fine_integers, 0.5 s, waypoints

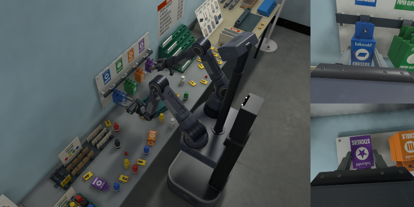R 631 -195 191, 84 11 -53, -10 99 5, 54. L 612 196 184, 100 0 0, 0 -100 0, 53. Base. Camera -203 1014 1533, 35 -53 -77, -83 -56 0
63067,-19518,19109,-747,21251,1113,5416,61190,19595,18413,-22192,-40,-22221,5285,0,0,0

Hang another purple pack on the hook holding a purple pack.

63225,-19520,19036,-753,21257,1103,6416,61290,19558,18385,-22183,-46,-22229,6385,-8,-3,-1
